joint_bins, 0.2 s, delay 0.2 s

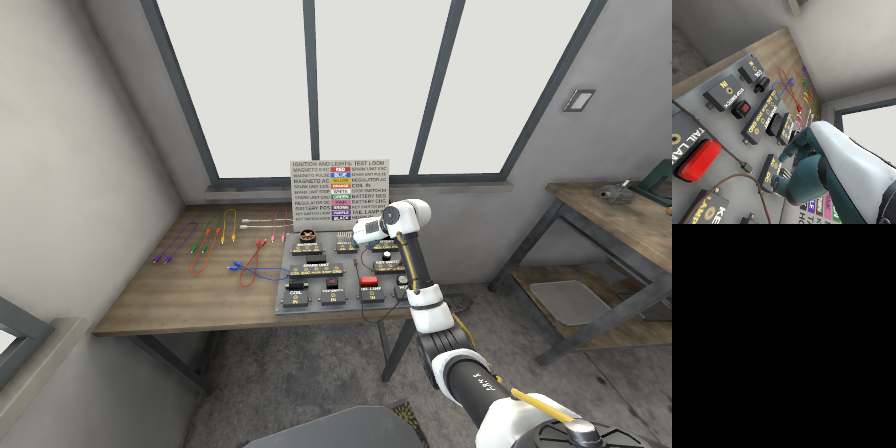R joints 30 17 99 48 -93 -70, 569 -233 137, 40 -11 -91, 24 97 -1, 9, tips 15 30 124, 16 64 125, 6 44 74, -10 40 66, -21 39 60. Torso joints 372. Base. Camera 93 -9 666, 74 -20 -64, -25 -97 2

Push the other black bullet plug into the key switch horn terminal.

128 128 128 129 129 125 24 128 128 128 128 128 128 128 128 128 128 128 128 128 128 128 128 128 128 128
